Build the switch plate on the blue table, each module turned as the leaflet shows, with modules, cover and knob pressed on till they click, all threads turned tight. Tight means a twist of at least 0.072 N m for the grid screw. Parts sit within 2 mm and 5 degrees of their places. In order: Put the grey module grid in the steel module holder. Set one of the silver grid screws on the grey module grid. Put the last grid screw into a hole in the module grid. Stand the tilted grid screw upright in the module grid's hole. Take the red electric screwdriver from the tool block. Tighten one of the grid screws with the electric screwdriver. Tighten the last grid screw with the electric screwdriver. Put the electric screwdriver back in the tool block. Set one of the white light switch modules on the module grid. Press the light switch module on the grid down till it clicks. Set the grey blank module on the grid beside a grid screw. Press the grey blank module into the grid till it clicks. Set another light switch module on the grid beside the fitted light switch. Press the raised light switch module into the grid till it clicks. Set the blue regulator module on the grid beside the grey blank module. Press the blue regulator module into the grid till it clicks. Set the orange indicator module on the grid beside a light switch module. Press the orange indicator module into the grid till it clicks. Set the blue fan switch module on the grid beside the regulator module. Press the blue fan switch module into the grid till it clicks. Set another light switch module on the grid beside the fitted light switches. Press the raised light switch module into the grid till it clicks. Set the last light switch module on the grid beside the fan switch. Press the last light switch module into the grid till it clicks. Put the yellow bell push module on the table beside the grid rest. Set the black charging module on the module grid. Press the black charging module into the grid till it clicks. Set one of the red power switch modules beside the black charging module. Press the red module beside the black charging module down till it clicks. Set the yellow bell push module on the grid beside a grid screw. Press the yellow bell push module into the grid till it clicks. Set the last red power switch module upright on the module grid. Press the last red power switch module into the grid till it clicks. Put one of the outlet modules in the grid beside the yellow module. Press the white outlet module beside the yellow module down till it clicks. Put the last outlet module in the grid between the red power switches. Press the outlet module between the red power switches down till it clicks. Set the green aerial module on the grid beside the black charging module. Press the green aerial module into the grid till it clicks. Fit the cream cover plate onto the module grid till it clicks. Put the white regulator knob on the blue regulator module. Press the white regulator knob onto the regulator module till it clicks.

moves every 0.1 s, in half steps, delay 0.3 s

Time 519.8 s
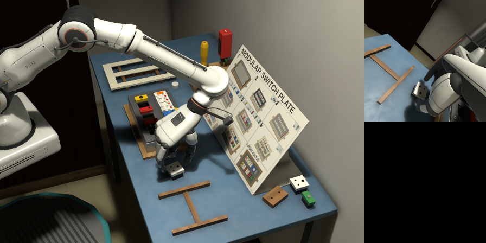C542 R495778508496600498412495453039t522525676i522608678m509562605r486557594l470556584e432668531

R497506500
hold
hold
hold
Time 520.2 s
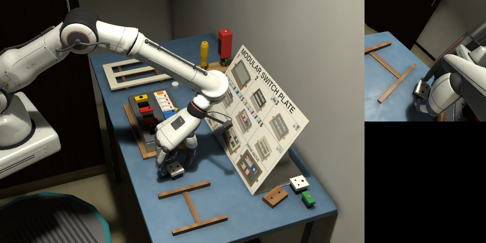C542 R495781508496600498412495454039t522525676i522608678m509562605r486557594l470556584e433669531

Rt500505500i500495500
hold
Rt500505500i500495500
Rt500504500i500495500
Rt500504500i500495500
Ri500495500
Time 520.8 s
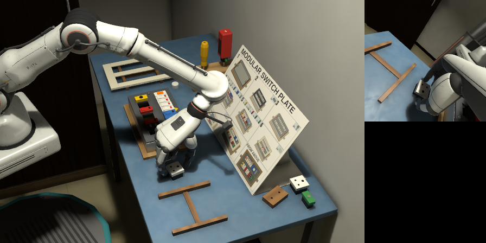C542 R495781508496600498412495453033t522529676i522604678m509562605r486557594l470556584e433669531

Rt500503501i500495500
Rt500503501i499495500
Rt500504500i499495500
Rt500503499i500497499
